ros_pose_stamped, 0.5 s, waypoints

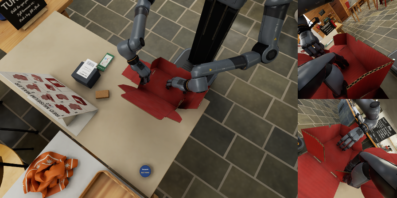R 587 -103 869, 21 2 -98, -8 100 0, 0, tips 17 37 123, 24 52 124, 6 53 124, -13 54 121. L 495 79 818, 1 -1 -100, -5 100 -1, 76, tips 14 0 123, 28 -92 125, 6 -93 124, -17 -93 121. Base. Camera 930 245 1821, -26 -24 -93, -61 79 -4
right_pose: {position: {x: 0.5868, y: -0.1034, z: 0.8688}, orientation: {x: -0.042, y: 0.994, z: 0.003, w: 0.105}}
right_gripper: {position: 0.0000}
right_thumb: {thumb_x: 0.0166, thumb_y: 0.0374, thumb_z: 0.1231}
right_index: {index_x: 0.0239, index_y: 0.0519, index_z: 0.1238}
right_middle: {middle_x: 0.0056, middle_y: 0.0532, middle_z: 0.1236}
right_ring: {ring_x: -0.0132, ring_y: 0.0535, ring_z: 0.1209}
left_pose: {position: {x: 0.4947, y: 0.0790, z: 0.8178}, orientation: {x: -0.025, y: 1.000, z: -0.005, w: 0.007}}
left_gripper: {position: 0.0759}
left_thumb: {thumb_x: 0.0138, thumb_y: 0.0003, thumb_z: 0.1230}
left_index: {index_x: 0.0277, index_y: -0.0917, index_z: 0.1246}
left_middle: {middle_x: 0.0056, middle_y: -0.0927, middle_z: 0.1239}
left_ring: {ring_x: -0.0167, ring_y: -0.0927, ring_z: 0.1210}
base: {forward: 0.0000, left: 0.0000, turn_left: 0.000}

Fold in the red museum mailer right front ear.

right_pose: {position: {x: 0.5976, y: -0.1021, z: 0.8707}, orientation: {x: -0.040, y: 0.998, z: 0.001, w: 0.038}}
right_thumb: {thumb_x: 0.0188, thumb_y: 0.0505, thumb_z: 0.1188}
right_index: {index_x: 0.0230, index_y: 0.0453, index_z: 0.1210}
right_middle: {middle_x: 0.0056, middle_y: 0.0500, middle_z: 0.1221}
right_ring: {ring_x: -0.0132, ring_y: 0.0487, ring_z: 0.1198}
left_pose: {position: {x: 0.4983, y: 0.0750, z: 0.8268}, orientation: {x: -0.026, y: 1.000, z: -0.003, w: -0.002}}
left_gripper: {position: 0.0745}
left_thumb: {thumb_x: 0.0167, thumb_y: -0.0017, thumb_z: 0.1239}
left_index: {index_x: 0.0275, index_y: -0.0916, index_z: 0.1247}
left_middle: {middle_x: 0.0056, middle_y: -0.0919, middle_z: 0.1241}
left_ring: {ring_x: -0.0171, ring_y: -0.0929, ring_z: 0.1210}
